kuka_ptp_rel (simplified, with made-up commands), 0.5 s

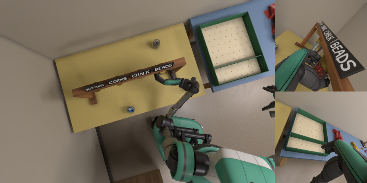R joints 86 63 -42 126 -106 103 -128, 445 -220 352, 0 0 -100, 100 0 0, 96, tips 15 -12 123, 21 106 124, 4 106 125, -13 107 122, -28 104 102. L joints 36 12 -18 108 -68 -106 134, 543 359 295, 76 62 -20, 63 -78 -1, 48, tips 17 -16 125, 22 -79 125, 5 -80 125, -12 -80 121, -28 -76 109. Torso joints 218. Base. Camera 327 463 1247, 7 2 -100, 14 -99 -1

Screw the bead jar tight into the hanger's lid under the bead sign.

R: PTP_REL {A1 0.07, A2 -0.07, A3 -0.01, A4 0.09, A5 0.00, A6 0.11, A7 0.11}
L: PTP_REL {A1 -4.40, A2 2.17, A3 1.46, A4 6.27, A5 4.96, A6 4.83, A7 -1.41}
L: GRIP(55.0)
L: SET_thumb({thumb_x 1.5, thumb_y 23.1, thumb_z 4.1})
L: SET_index({index_x 2.0, index_y -14.3, index_z 1.3})
L: SET_middle({middle_x 0.2, middle_y -9.0, middle_z 1.3})
L: SET_ring({ring_x -0.8, ring_y -7.2, ring_z 0.2})
L: SET_little({little_x 0.0, little_y -3.3, little_z 0.0})
